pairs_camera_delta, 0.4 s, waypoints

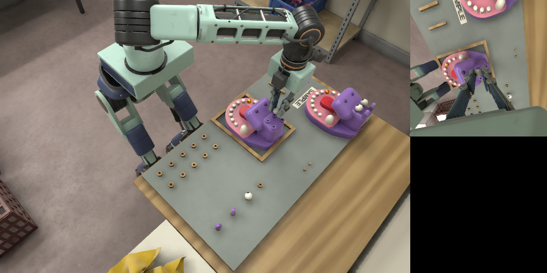R 211 -84 890, -1 53 84, 67 63 -39, 18. Base. Camera 865, 0 -53 -85

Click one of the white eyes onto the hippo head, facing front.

position x=-1 y=+2 z=+2 rotation rx=+0.4 ry=-0.3 rz=-0.3 grip=-7 | base forward=+0 left=+0 turn_left=+0.0
